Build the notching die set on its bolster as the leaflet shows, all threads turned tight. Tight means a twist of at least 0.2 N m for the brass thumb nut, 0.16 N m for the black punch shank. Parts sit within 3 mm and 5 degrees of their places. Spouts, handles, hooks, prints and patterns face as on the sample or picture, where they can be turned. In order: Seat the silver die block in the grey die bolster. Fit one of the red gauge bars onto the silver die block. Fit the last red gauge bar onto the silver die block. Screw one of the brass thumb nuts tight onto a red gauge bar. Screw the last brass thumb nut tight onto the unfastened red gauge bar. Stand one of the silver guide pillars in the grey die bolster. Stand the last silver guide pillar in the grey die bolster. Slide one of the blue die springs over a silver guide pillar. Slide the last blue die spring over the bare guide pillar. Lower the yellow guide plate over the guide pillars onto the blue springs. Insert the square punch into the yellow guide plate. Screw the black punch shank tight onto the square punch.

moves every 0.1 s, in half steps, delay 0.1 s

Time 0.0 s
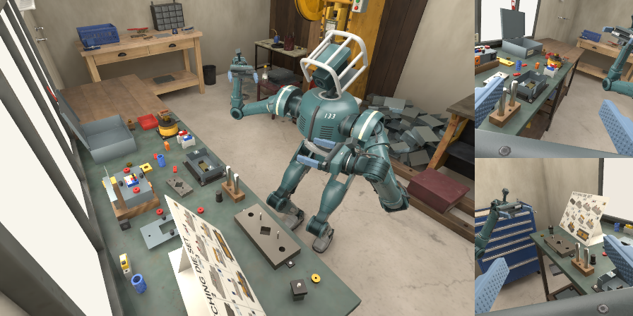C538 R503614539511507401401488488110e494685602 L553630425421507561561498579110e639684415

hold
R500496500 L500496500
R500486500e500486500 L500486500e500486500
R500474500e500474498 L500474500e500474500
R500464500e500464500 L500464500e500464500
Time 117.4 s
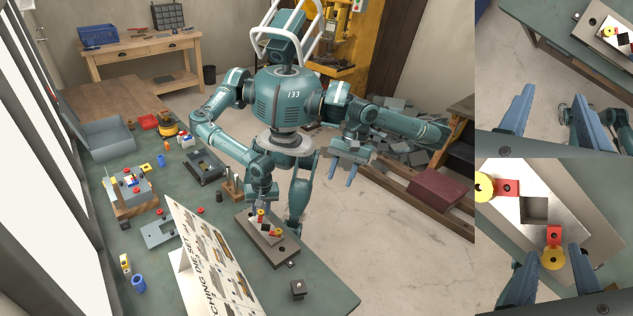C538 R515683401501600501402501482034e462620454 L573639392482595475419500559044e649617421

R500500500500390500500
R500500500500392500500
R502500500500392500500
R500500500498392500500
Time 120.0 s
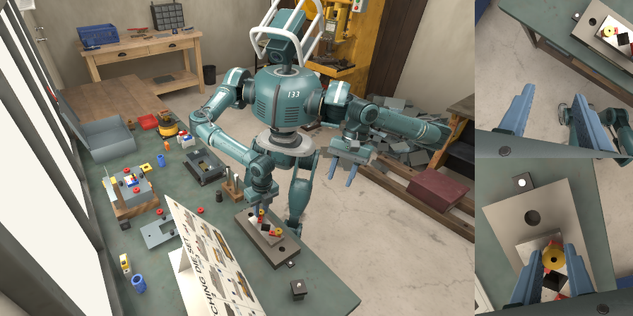C538 R515683401501600501591499541024e462620454 L573639392482595475419500559044e649617421

R500500500502608500500
R500500500502610500500
R500500500500610500500
R500500500500608500500
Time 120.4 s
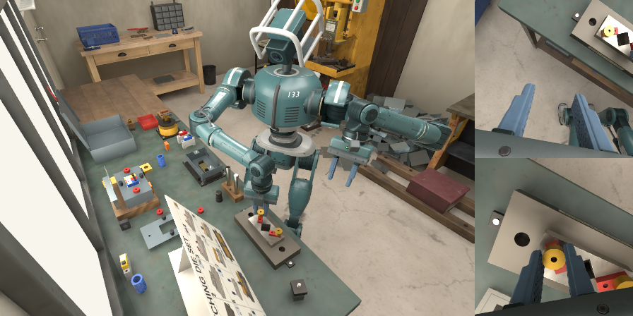C538 R515683401501600501592499462024e462620454 L573639392482595475419500559044e649617421

R500500500502608500500
R500500500502610500500
R498500500500610502500
R498500500500608502500
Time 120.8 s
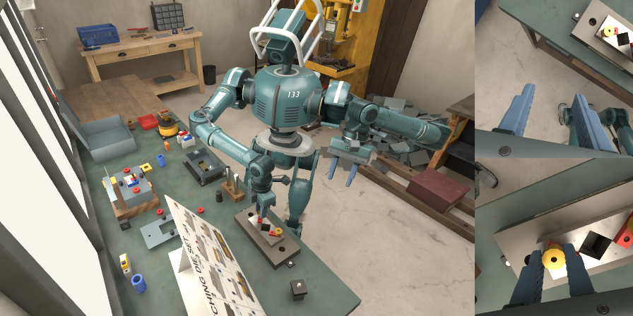C538 R515683401501600501534500406024e462620454 L573639392482595475419500559044e649617421

R500500500502608500500e504492497
R500500500502610500500
R500500500500610500500
R500500500500610500500
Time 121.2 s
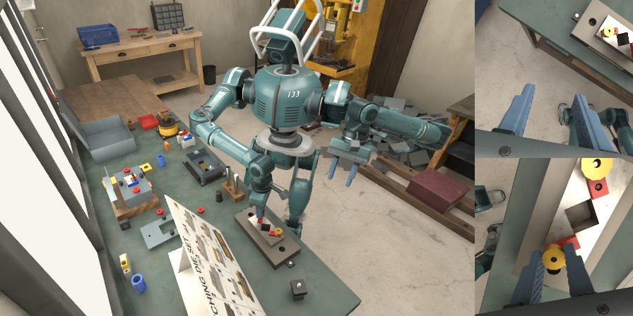C538 R515683401501600501454501411024e462619454 L573638392482595475419500559044e649617422

R500500500502608500500
R500500500502608500500
R500500500502610500500
R500500500500610500500
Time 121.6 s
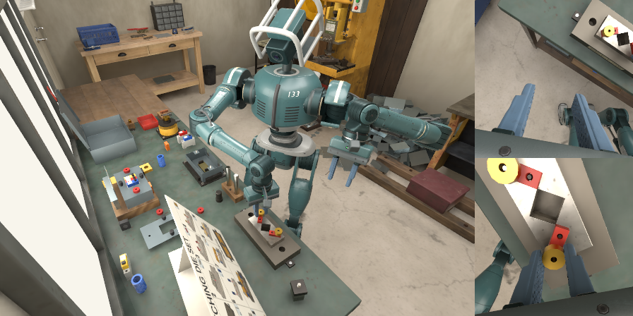C538 R515683401501600501403501474024e462619454 L573639392482595475419500559044e649617422

R500500500500608500500
R500500500500608500500
R500500500502610500500
R500500500502610500500
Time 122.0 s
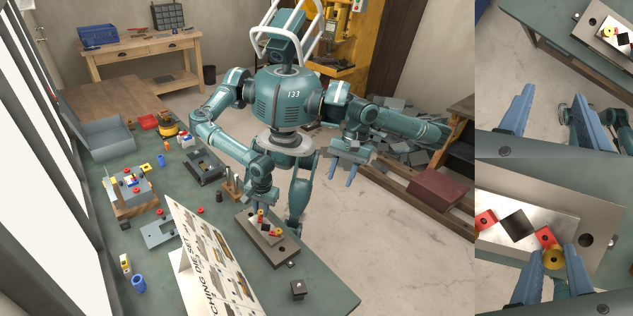C538 R515683401501600500415501553024e462619454 L573639392482595475419500559044e649617422

R500500500502608500500
R500500500500608500500
R500500500502610502500
R500500500502610500500
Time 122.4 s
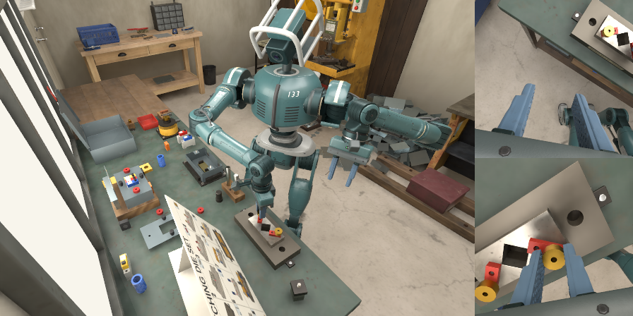C538 R515683401501600500482500598023e462619454 L573639392482595475419500559044e649617422

R500500500502602500500
R500500500502562500500
R500500500502522500500
hold
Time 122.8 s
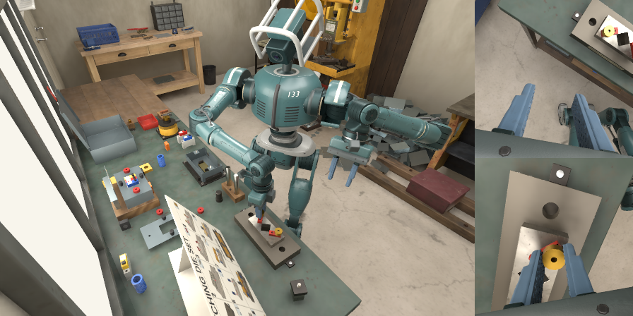C538 R515683401501600500548499588023e462619454 L573639392482595475419500559044e649617422

hold
R500500500500492500511
R500500500500478500500
R500500500500442500500
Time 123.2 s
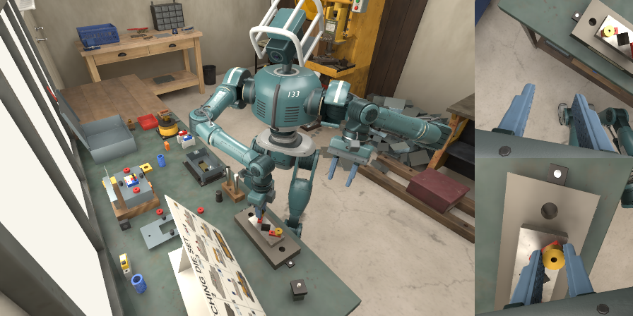C538 R515683401501600500548499588024e462619454 L573639392482595475419500559044e649617422

R500500500500408500500
R500502500500396500500
R500502500500392500500
R500500500500390500500
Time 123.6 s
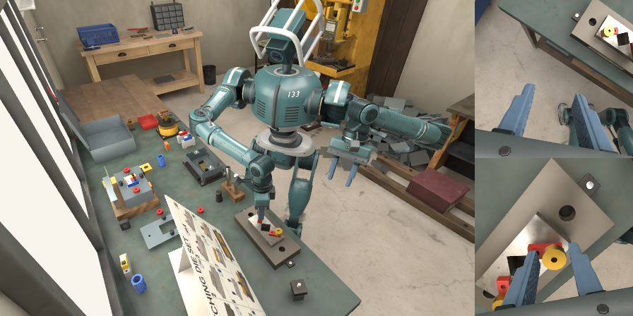C538 R515683401501600501490500600034e462619454 L573639392482595475419500559044e649617422

R500500500500390500500
R500500500500392500500
R500500500498392498500
R500500500498392498500
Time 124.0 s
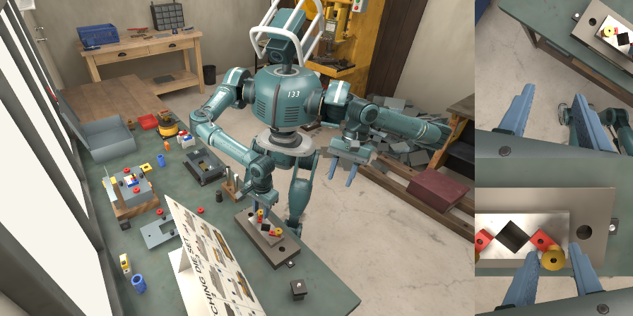C538 R515683401501600501420500560034e462619454 L573639392482595475419500559044e649617422

R500500500500392500500
R500500500500390500500
R502500500500390500500
R500500500498392500500
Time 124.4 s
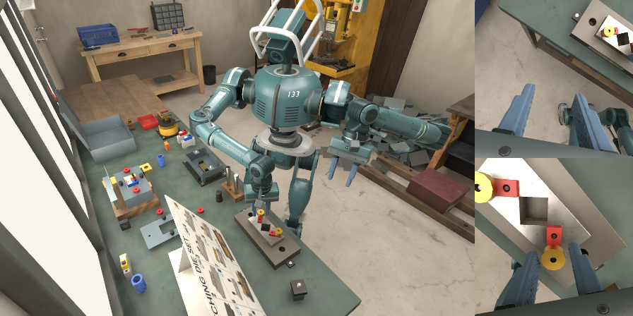C538 R515683401501600501402501482034e462620454 L573639392482595475419500559044e649617422

R500500500498392498500
R500500500500390498500
R500500500500390500500
R500500500498392500500
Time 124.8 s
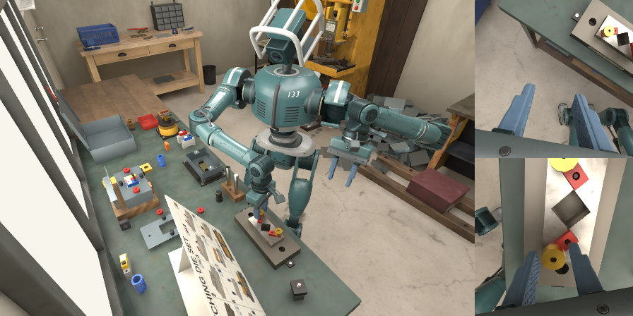C538 R515684401501600501447501415034e462620454 L573639392482595475419500559044e649617422

R500500500498392500500
R500500500500390500500
R500500500500390500500
R500500500500392500500
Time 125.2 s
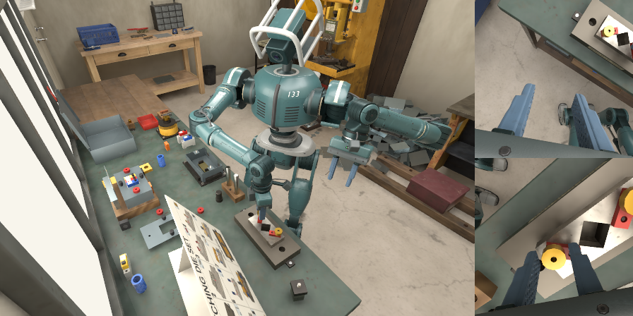C538 R515683401501600501527500404034e462620454 L573639392482595475419500559044e649617422

R500500500500392500500
R500500500500390500500
R500500500498390500500
R500500500498392500500
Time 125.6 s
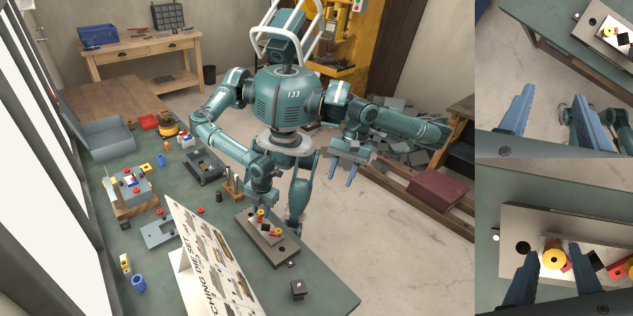C538 R515683401501600501589500455034e462620454 L573639392482595475419500559044e649617422

R500500500500392500500
R500500500500390500500
R500500500500398500500
R500500500500438500500
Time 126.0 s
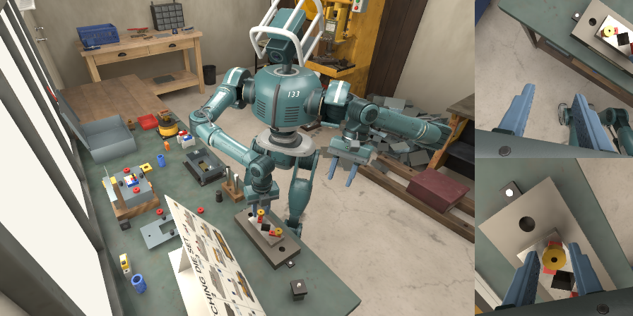C538 R515684401501600501594499535034e462620454 L573639392482595475419500559044e649617422

R500500500500478500500
hold
hold
R500500500500508500466
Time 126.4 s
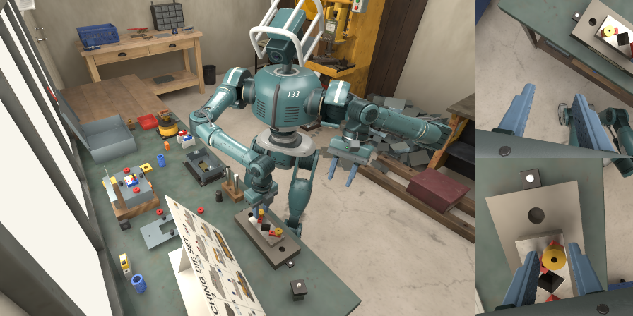C538 R515684401501600501580499560034e462620454 L573639392482595475419500559044e649617422

R500500500500522500500
R500500500500558500500
R500500500500592500500
R500500500500606500500
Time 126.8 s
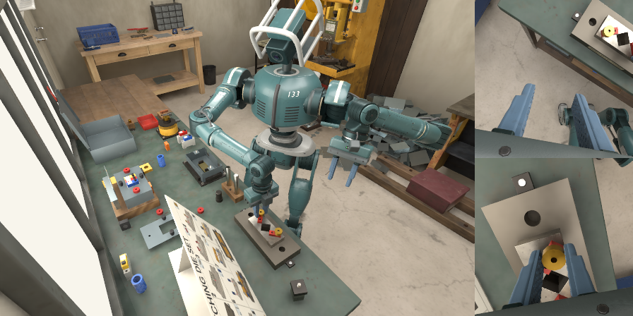C538 R515684401501600501591499541025e462620454 L573639392482595475419500559044e649617422

R500500500502608500500
R500500500502608500500
R500500500500610500500
R500500500500610500500
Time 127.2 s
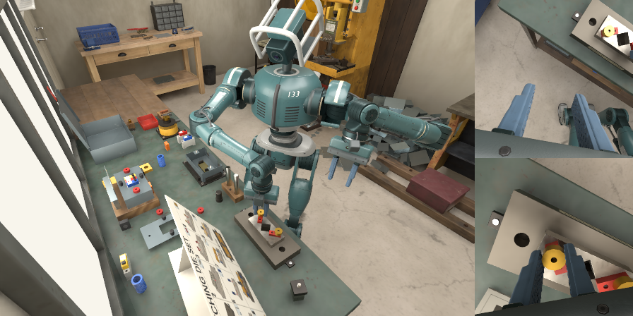C538 R515684401501600501592499462025e462620454 L573639392482595475419500559044e649617422

R500500500502608500500
R498500500502608500500
R498500500500610500500
R498500500500610502500
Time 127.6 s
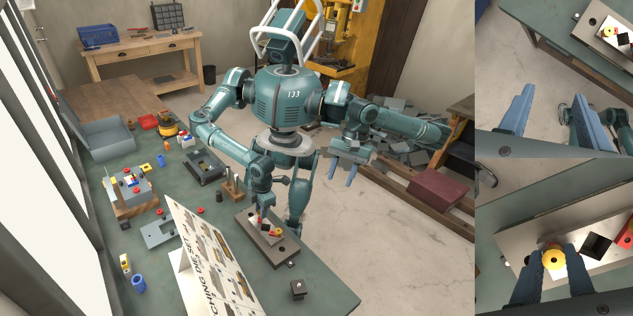C538 R515684401501600501535500406025e462620454 L573639392482595475419500559044e649617422

R498500500502608502500
R498500500502608500500
R498500500502610500500e502492498
R498500500502610500500 Le500500500
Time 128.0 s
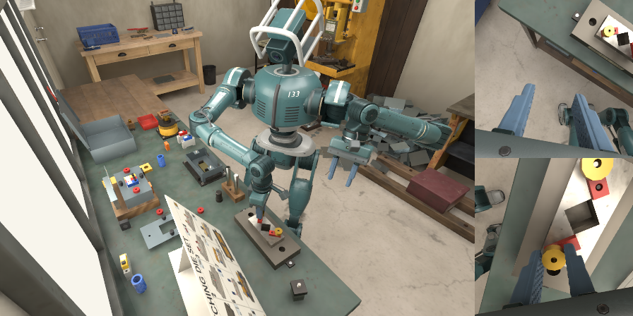C538 R515684401501600500454501411025e462621454 L573639392482595475419500559044e649617422

R500500500502608502500
R500500500502610500500
R500500500502610500500
R498500500502610500500
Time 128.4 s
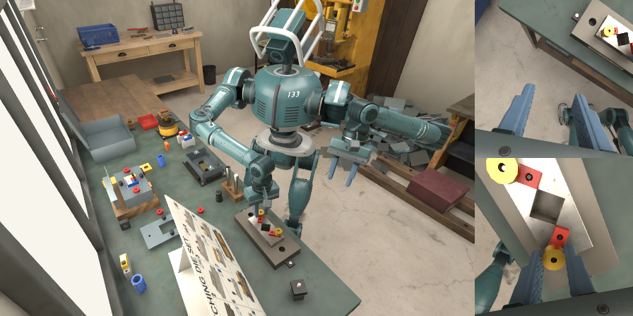C538 R515684401501600500403501474025e462619454 L573639392482595475419500559044e649617422

R500500500502610500500
R500500500500608500500
R500500500500608500500
R500500500502608500500
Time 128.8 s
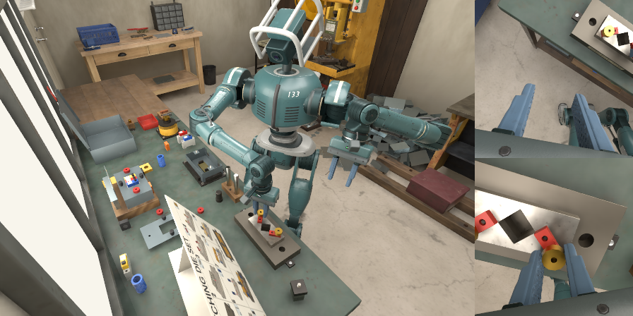C538 R515684401501600500416501554025e462619454 L573639392482595475419500559044e649617422

R500500500502610500500
R500500500502610500500
R500500500502608500500
R500500500502608502500
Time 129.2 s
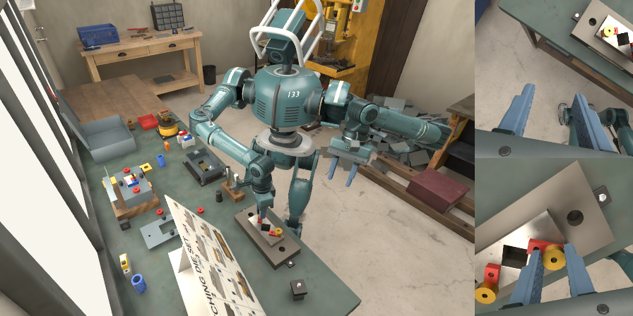C538 R515684401501600500483500599024e462619454 L573639392482595475419500559044e649617422

R500500500502602502500
R500500500500564500500
R500500500500522500500
hold
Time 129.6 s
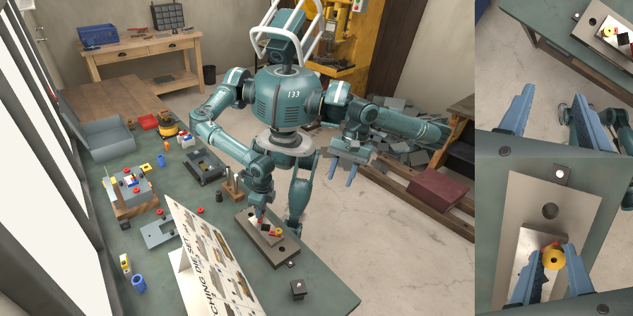C538 R515684401501600500549499587024e462618454 L573639392482595475419500559044e649617422

hold
R500500500500492500510
R500500500500478500500
R500500500500444500500
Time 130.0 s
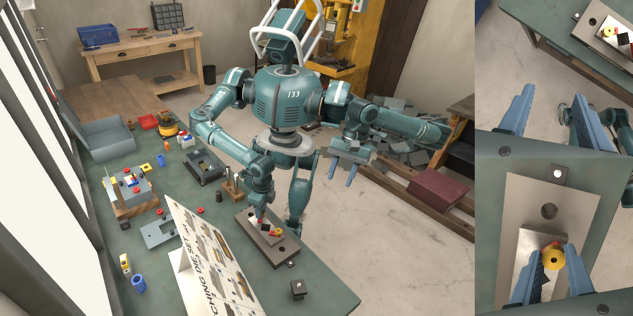C538 R515684401501600500548499588029e462618454 L573639392482595475419500559044e649617422

R500500500500410500500
R500500500500394500500
R500500500500390500500
R500500500500392500500
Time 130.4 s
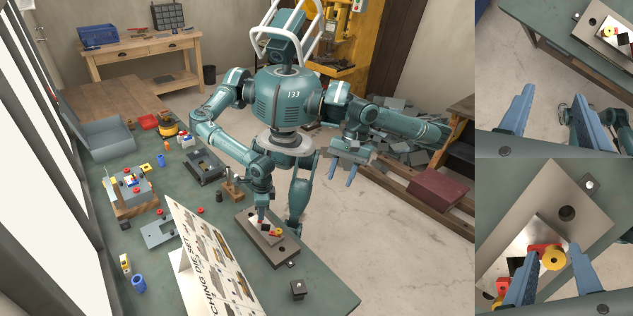C538 R515684401501600501491499600034e462619454 L573639392482595475419500559044e649617422

R500500500498392500500
R500500500498390498500
R500500500500390500500
R500500500500392500500
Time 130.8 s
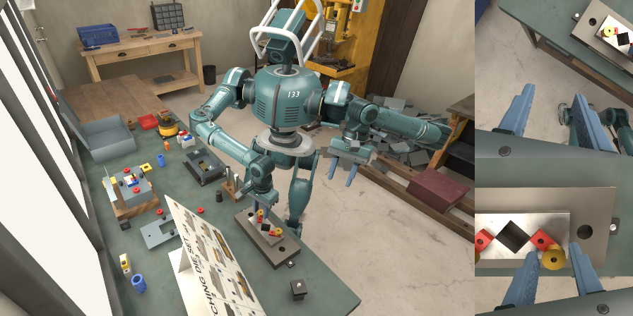C538 R515684401501600500420501560034e462619454 L573639392482595475419500559044e649617422

R500500500500392500500
R498500500498390500500
R500500500498390500500
R500500500500392500500
